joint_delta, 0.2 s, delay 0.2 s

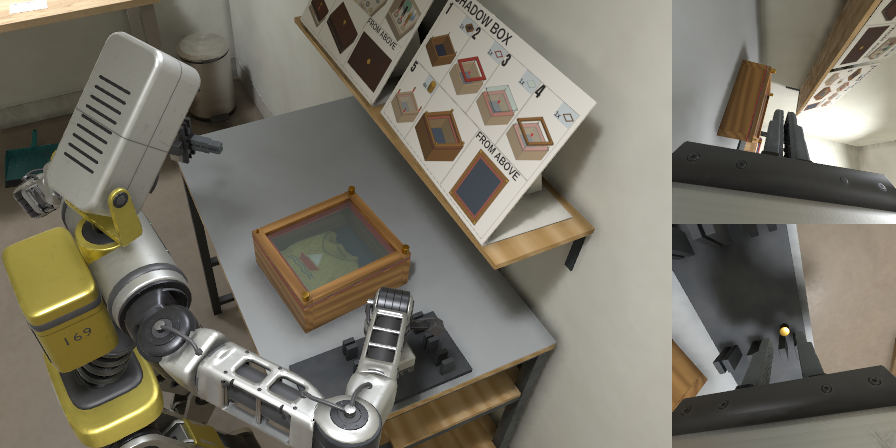R joints 104 68 -117 113 -91 75 -127, 390 -316 876, 0 0 -100, -17 -99 0, 30. L joints -27 46 34 101 -43 65 7, 381 371 964, 64 -77 -3, 2 -3 100, 4. Torso joints 388. Base. Camera -44 -795 1945, 39 58 -72, 83 -55 0

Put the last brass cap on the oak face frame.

R467490491487478466503497 L500500500500500500500503 B500500500
